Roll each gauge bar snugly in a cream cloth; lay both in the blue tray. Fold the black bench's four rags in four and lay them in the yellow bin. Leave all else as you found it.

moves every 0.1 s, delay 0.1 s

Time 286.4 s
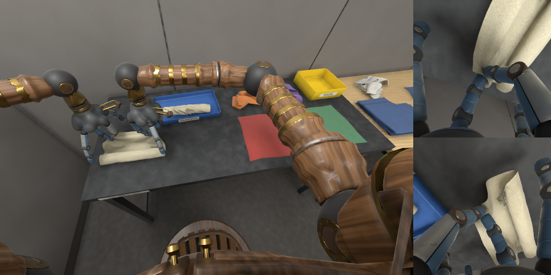C554 R440645362500600500413500451000t500493680i616500677m500511679r374500673e544578364 L389646356500600500598500478000t500517678i616500677m500499678r384500677e334547271 E490554

R503496488500505500500 L503495487500495500500
R503496488500506500500 L503495487500494500500
R503497488499506500500 L503496487500494500500
R503497488499506500500 L503497488499494500500
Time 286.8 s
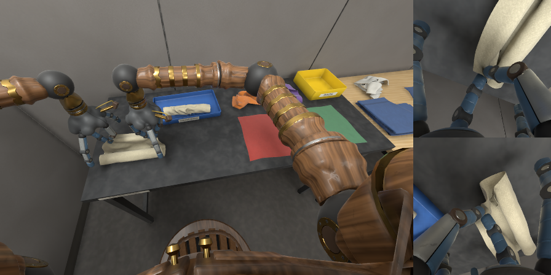C554 R440643357500600501409500458000t500493680i616500677m500511679r374500673e545578364 L390644350500600500599500487000t500517678i616500677m500499678r384500677e333544267 E490554

R503498488500506500500e498498500 L503497487499494500500
R503498488500505500500 L503497487500494500500
R503498489500504500500 L503497489500495500500
R503498492500504500500 L503498491500496500500
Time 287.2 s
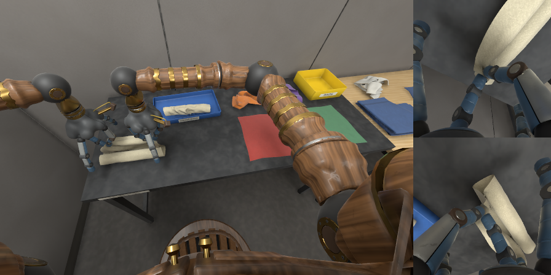C554 R441642352500600500406500466000t500493680i616500677m500511679r374500673e545578364 L391643345500600500600500496000t500517678i616500677m500499678r384500677e333543263 E490554

R502498494500503500500 L502498493500497500500
R502499496 L502499495500498500500
R501499497
R501499499500501500500 L501499499
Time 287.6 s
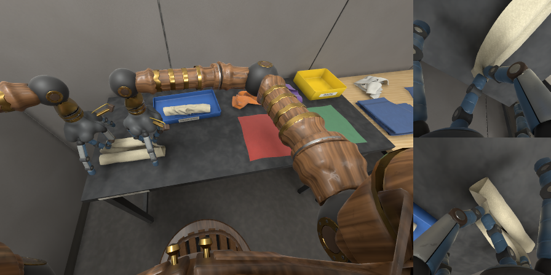C554 R441642349500600500405500470000t500493680i616500677m500511679r374500673e545578364 L391642342500600500600500501000t500517678i616500677m500499678r384500677e332542262 E490554

hold
hold
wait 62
R502500497500501500500 L501499497500499500500
R502501495500502500500 L501500495500498500500
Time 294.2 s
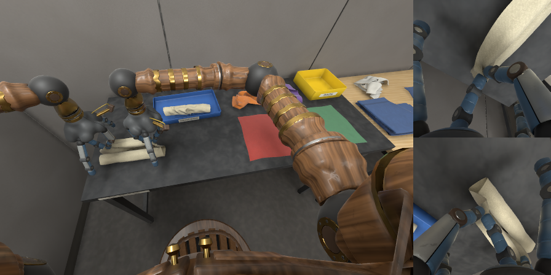C554 R441642349500600500404500471000t500493680i616500677m500511679r374500673e545578364 L391642342500600500600500501000t500517678i616500677m500499678r384500677e332542261 E490554

R502502493500502500500 L502501493500497500500
R503502491500503500500 L502501491500497500500
R503502490500504500500 L502502490500496500500
R503502490500504500500 L502502489500496501500
